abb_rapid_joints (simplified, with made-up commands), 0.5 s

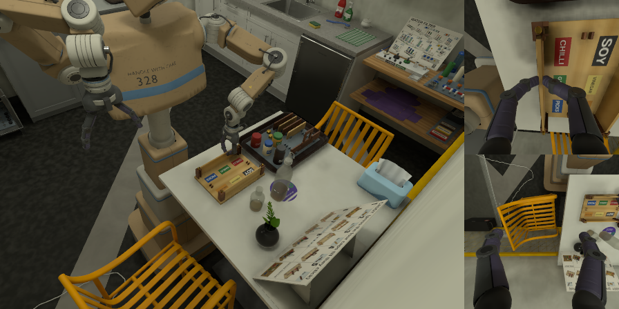R joints 157 29 -132 107 -73 52 65, 337 -279 1406, 0 0 -100, 0 100 0, 126, tips 0 -74 146, 0 74 147. L joints 81 23 -115 109 -63 -12 -3, 280 180 1017, -8 -4 -100, 100 5 -8, 0, tips 0 7 145, 0 -8 146. Torso joints 748. Base. Camera 971 -417 1947, -51 47 -72, 62 78 6
T_ROB_R: MoveAbsJ [156.8,28.6,-131.6,107.3,-72.7,51.9,65.1], v10, fine, tool0;
T_ROB_R: g_MoveTo 126.1;
T_ROB_R: Set_thumb [0.0,-74.4,146.1];
T_ROB_R: Set_index [0.0,73.7,146.7];
T_ROB_L: MoveAbsJ [81.4,23.4,-115.3,109.4,-63.2,-12.1,-3.3], v10, fine, tool0;
T_ROB_L: g_MoveTo 0.0;
T_ROB_L: Set_thumb [0.0,7.2,145.0];
T_ROB_L: Set_index [0.0,-8.4,146.2];
Set_torso [747.8];
Set_base [0.0,0.0,0.0];

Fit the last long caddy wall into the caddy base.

T_ROB_R: MoveAbsJ [156.8,28.5,-131.7,107.2,-72.7,51.9,65.1], v10, fine, tool0;
T_ROB_R: Set_index [0.0,73.6,146.8];
T_ROB_L: MoveAbsJ [80.5,23.3,-115.6,108.5,-62.5,-12.8,-4.3], v20, fine, tool0;
T_ROB_L: Set_thumb [0.0,1.2,142.0];
T_ROB_L: Set_index [0.0,2.6,141.1];
Set_base [0.1,-0.2,0.0];
